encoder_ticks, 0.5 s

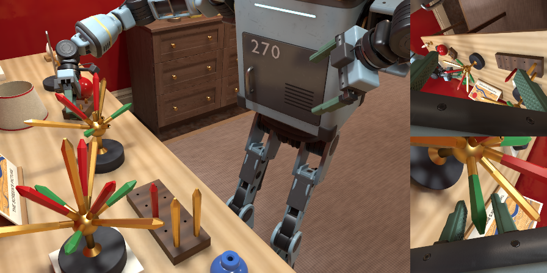R joints 50 76 -56 75 139 -53 6, 482 -478 159, 46 64 -61, 38 48 79, 36. L joints 78 73 -45 134 -51 76 -162, 277 187 401, -14 -69 -71, 64 48 -59, 110. Torso joints 501. Base. Camera 921 436 697, -64 -54 -55, -66 75 2
2612,2908,1414,2905,3635,1447,2111,36,2934,2874,1535,3568,1466,2912,207,110,501,0,0,2048

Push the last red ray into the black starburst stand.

2639,3016,1458,2997,3622,1394,2182,36,2934,2874,1535,3567,1466,2913,206,110,501,0,0,2048
